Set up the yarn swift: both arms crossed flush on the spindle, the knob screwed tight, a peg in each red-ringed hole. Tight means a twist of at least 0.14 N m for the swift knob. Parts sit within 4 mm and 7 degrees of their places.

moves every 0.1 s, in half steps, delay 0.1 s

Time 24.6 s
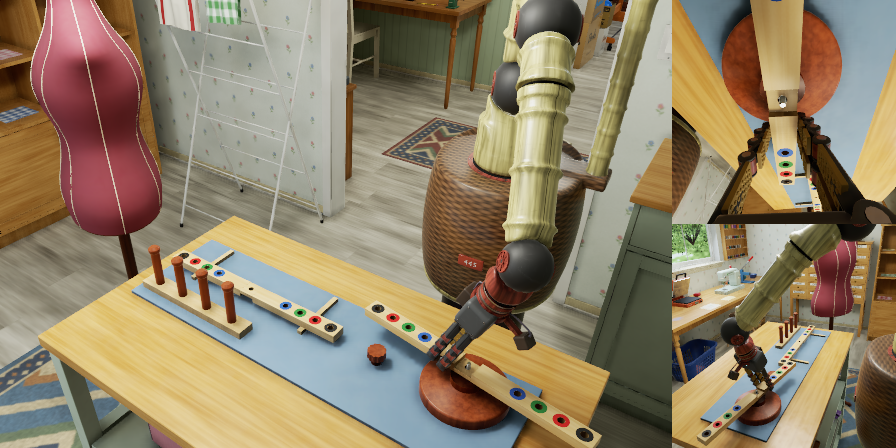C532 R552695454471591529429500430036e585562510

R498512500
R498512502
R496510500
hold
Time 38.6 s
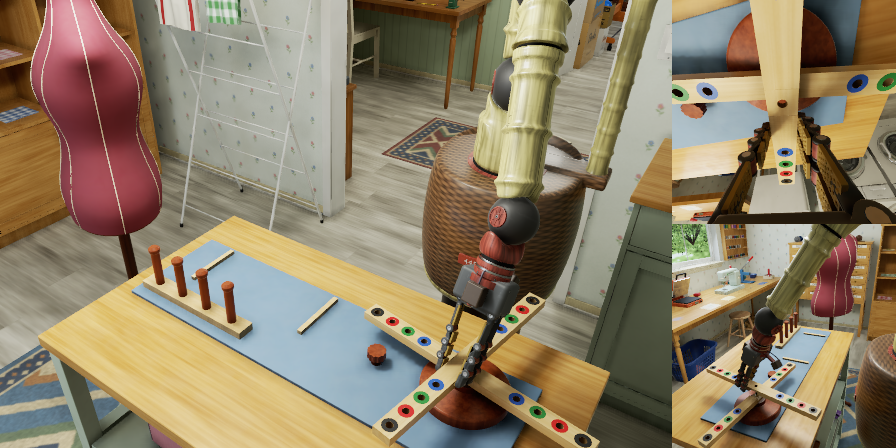C532 R552690437470590470570500429035e586547523

R496510500
R496510500
R496510500
R496512500
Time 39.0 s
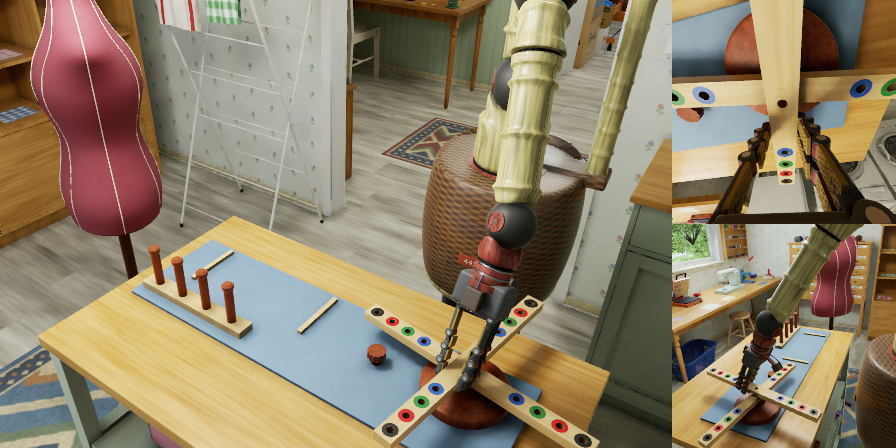C532 R552692437470591470571499429035e585549523

R496512500
R498512500
R498510500
R498510500
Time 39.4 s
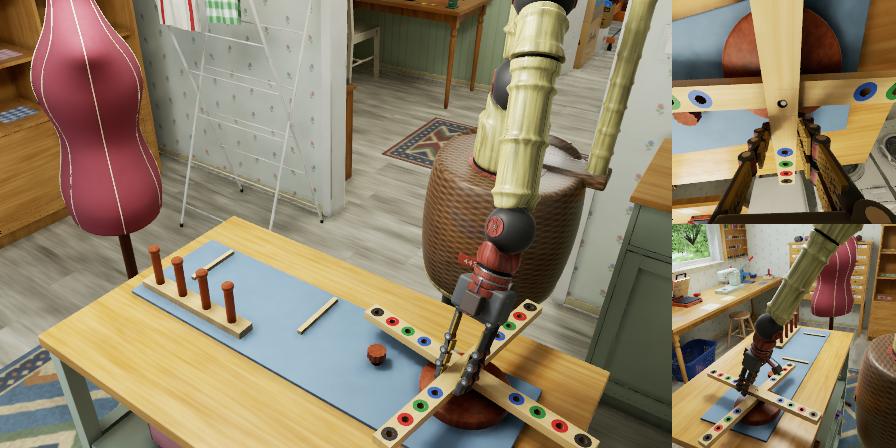C532 R552694437470591470571499429035e585551522

R496510500
R496514502
R496512500
R498512500
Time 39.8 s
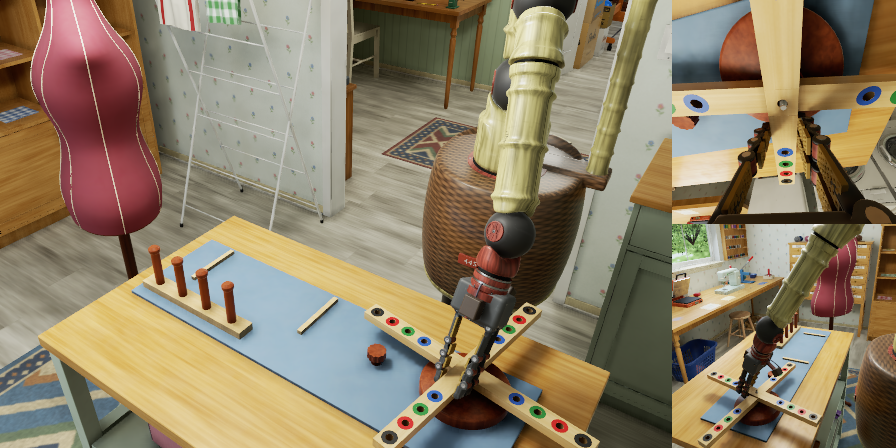C532 R552697437470591470571499429035e585552521

R498508500
hold
hold
R496504502500500498520
hold
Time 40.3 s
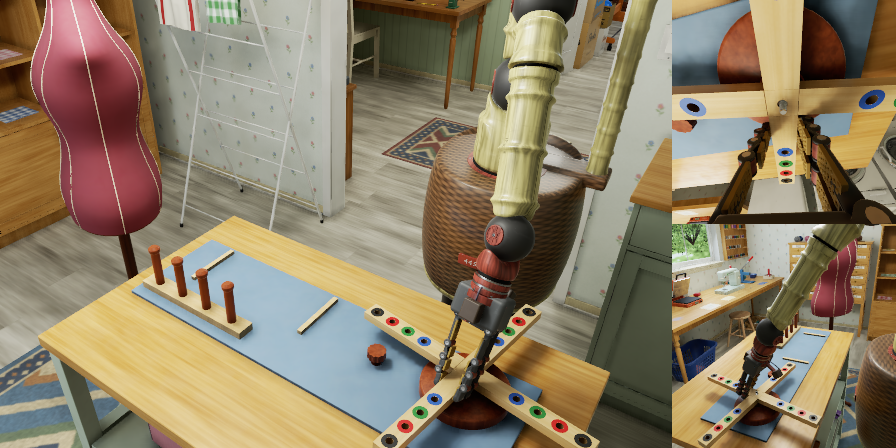C532 R552698437470591470571500429035e585554521

hold
hold
hold
R496500498
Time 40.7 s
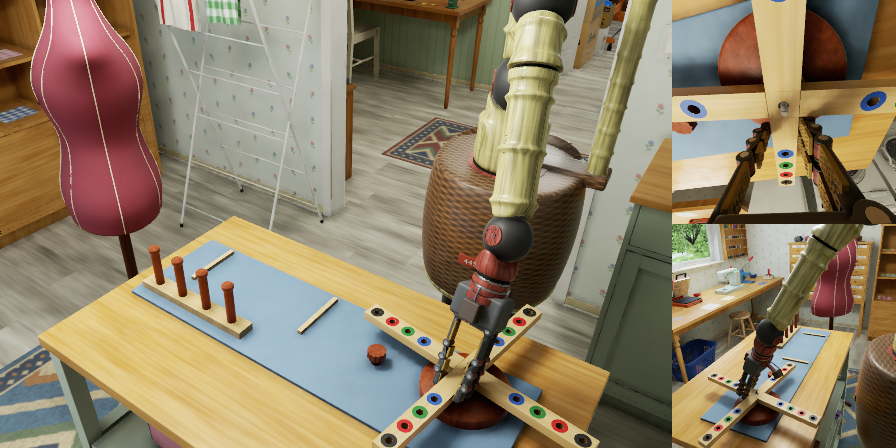C532 R552699438471591470571499429042e585554521

hold
hold
hold
hold
R496472500
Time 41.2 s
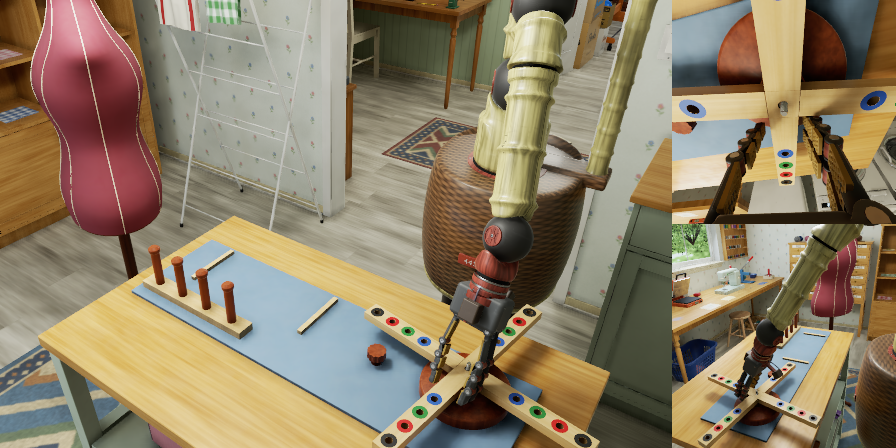C532 R552699438471591470571499429056e585554521

R494444503502502498503
R474430517507504491500
R451444539516506484500
R427464552520508480500
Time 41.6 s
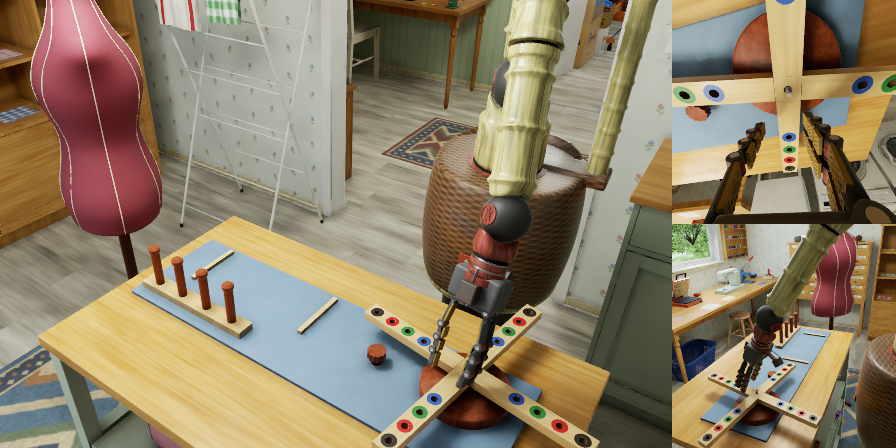C532 R549688440474592473570499428057e584545522

R416486563521510478500
R413500570521510476500
R413506574521508476500
R415510571521508478500
